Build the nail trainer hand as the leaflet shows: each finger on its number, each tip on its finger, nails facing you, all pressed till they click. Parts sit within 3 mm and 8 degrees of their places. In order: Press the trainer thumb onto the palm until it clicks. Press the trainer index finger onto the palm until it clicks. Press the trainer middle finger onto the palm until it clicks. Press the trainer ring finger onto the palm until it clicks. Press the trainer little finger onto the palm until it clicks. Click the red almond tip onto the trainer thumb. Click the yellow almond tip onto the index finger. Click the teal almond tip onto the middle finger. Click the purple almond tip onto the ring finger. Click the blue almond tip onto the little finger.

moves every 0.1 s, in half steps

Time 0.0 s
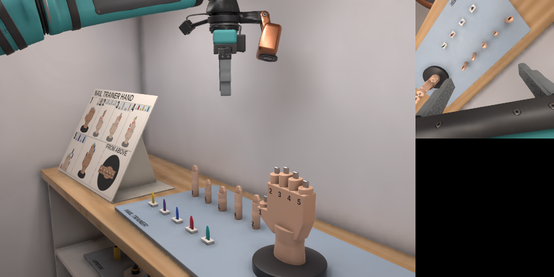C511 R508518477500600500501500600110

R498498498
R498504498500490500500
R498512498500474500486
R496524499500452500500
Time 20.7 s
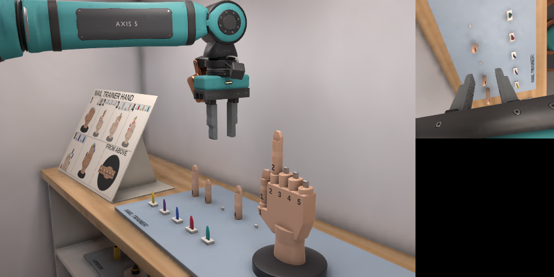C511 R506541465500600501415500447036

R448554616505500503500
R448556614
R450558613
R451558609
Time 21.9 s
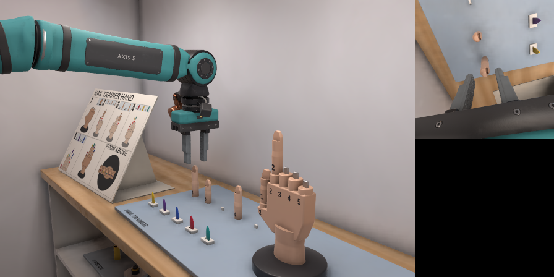C511 R490563502498600502415500447036

hold
R500500498
R498514498
R498530498
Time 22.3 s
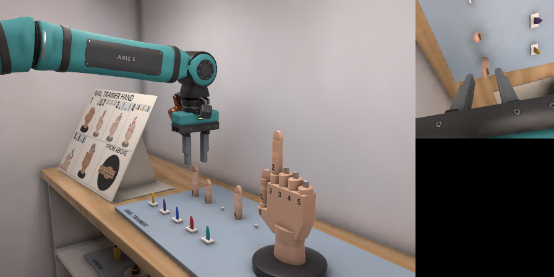C511 R490564502498600503415500447036

R498542498
R498542498
R498534498
R498522498
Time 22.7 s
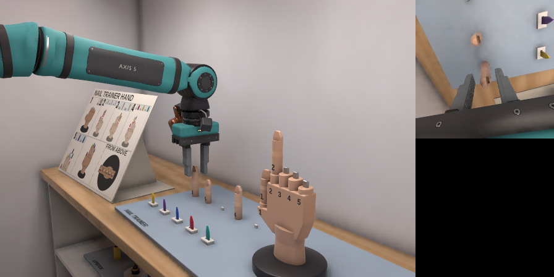C511 R490572502498600503415500447036

hold
hold
hold
R498498498500500500464
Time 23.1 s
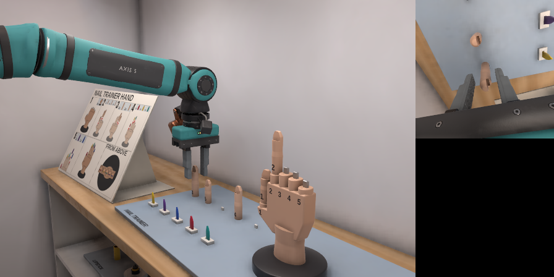C511 R490573502498600503415500447036

hold
hold
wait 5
R499496496
hold
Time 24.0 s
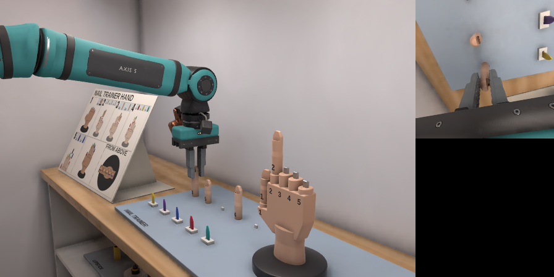C511 R490573502498600503415500447017

hold
hold
R500474498
R501448494
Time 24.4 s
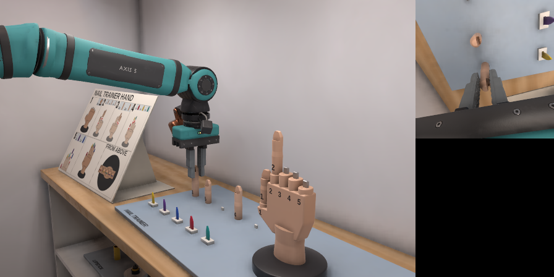C511 R490572502498600503415500447017

R512416477
R525400459
R539396438
R551402423
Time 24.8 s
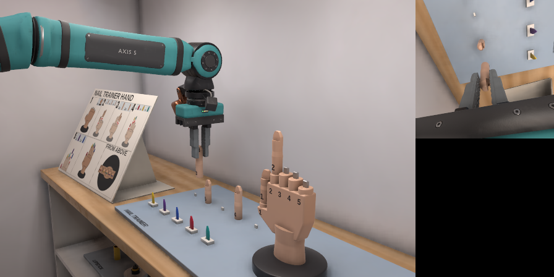C511 R494556497498600503415500447017

R557412412
R561420403
R564428398
R566434396
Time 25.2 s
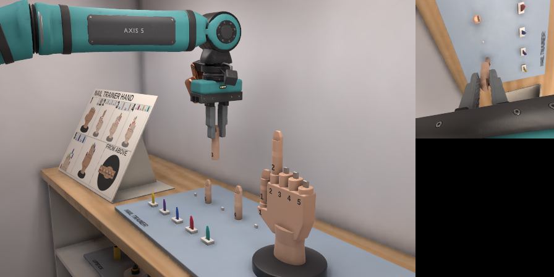C511 R504542481498600504415500447017

R566438394
R565440392
R564444388
R566448388
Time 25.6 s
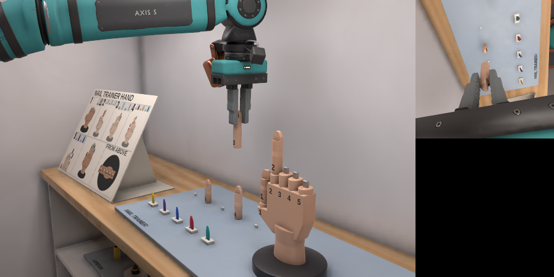C511 R515533465498600504415500447017

R566452386
R564454384
R561458383
R559460379
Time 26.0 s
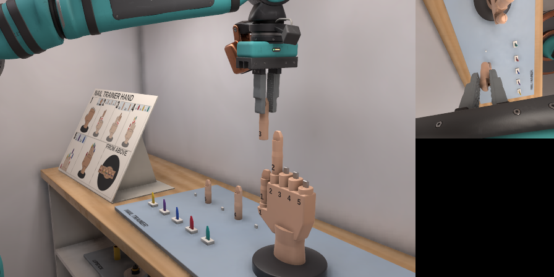C511 R527524443498600504415500447017

R556464377
R550470377
R537482383
R519494397
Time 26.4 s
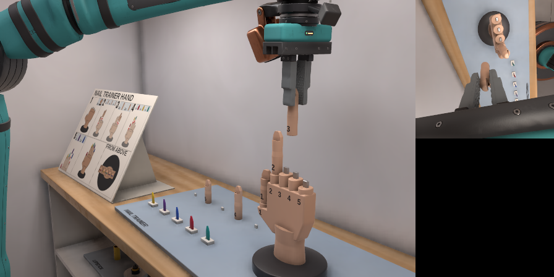C511 R536519425498600504415500447017

R491510422
R470522447
R460526469
R464522482
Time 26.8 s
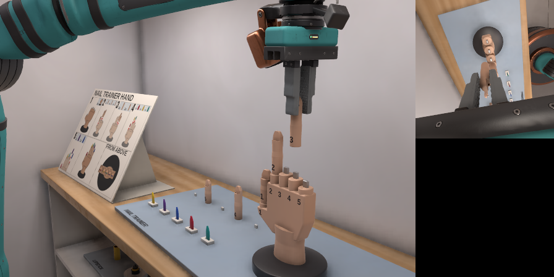C511 R534522411498600503415500447017

R478514490
hold
R496500499
hold
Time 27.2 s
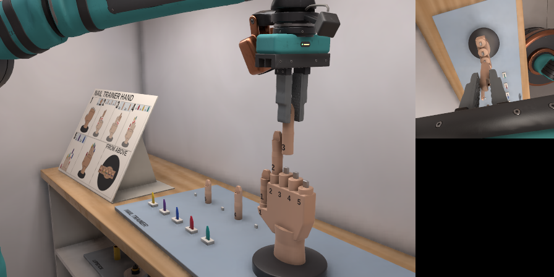C511 R531524409498600503415500447017

hold
hold
hold
R498498502
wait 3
R496508503
R497520505
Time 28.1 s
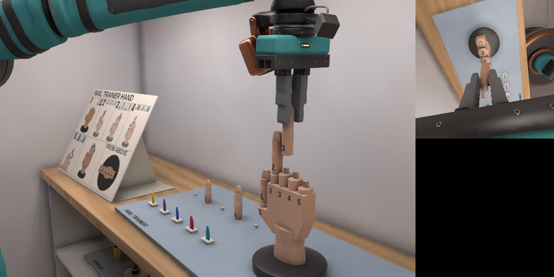C511 R531524410498600503415500447017

R497526505
R496526503
R498520500
R498516500
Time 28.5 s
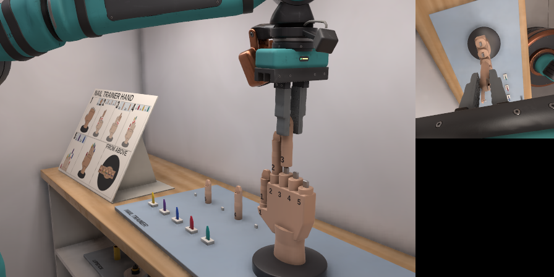C511 R531529410498600503415500447017

R498514500
R498512500
R498510500
hold
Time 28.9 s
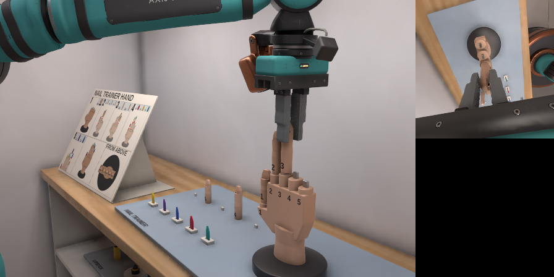C511 R531531410498600503415500447017

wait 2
R498508500
R498516500
R498516500
hold
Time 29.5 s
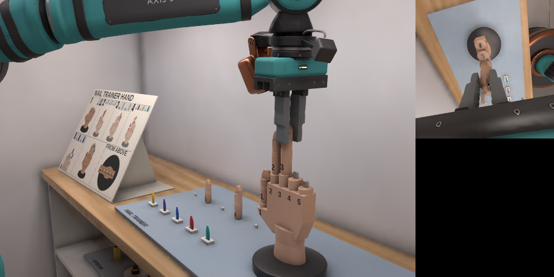C511 R531532410498600503415500447017

R498508500
R498502500
R498498500
R498494500
hold
hold
hold
R498498500
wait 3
R498498500500500500519
hold
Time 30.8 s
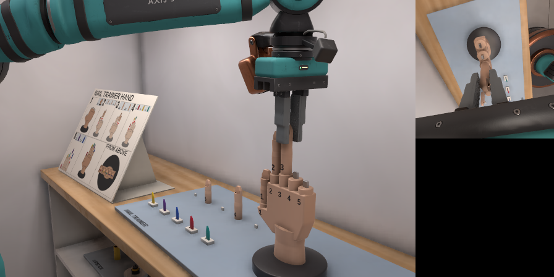C511 R531532410498600503415500447017

hold
hold
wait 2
R498472500
R498450500
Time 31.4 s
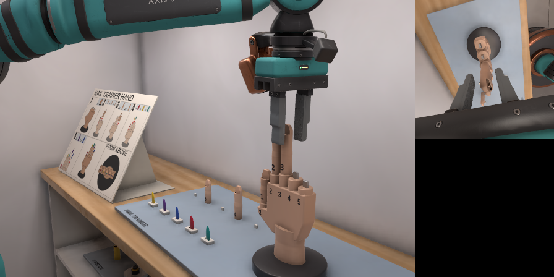C511 R531532410498600503415500447036

R497434505
R494436509
R489458530
R481484552
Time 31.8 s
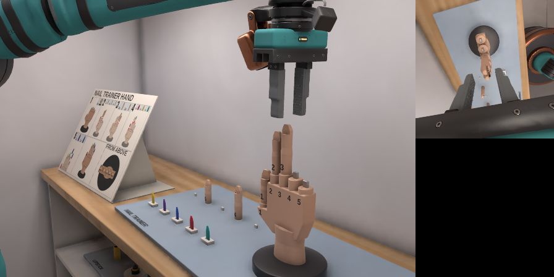C511 R530521412498600503415500447036

R472514580498500498500
R466534600
R463548609
R466560610
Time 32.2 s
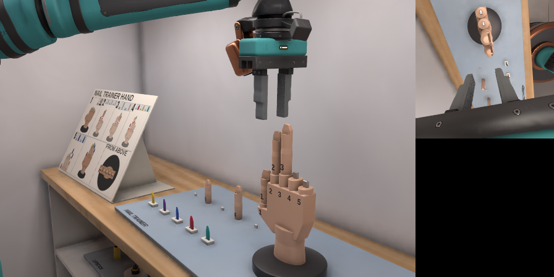C511 R526524425499600502415500447036

R465566606500500498500
R465572604
R466576600500500498500
R467582598
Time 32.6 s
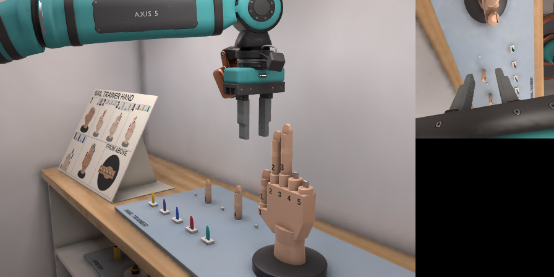C511 R520538446500600500415500447036

R470588591
R473592582500500500500
R478590565
R483584548
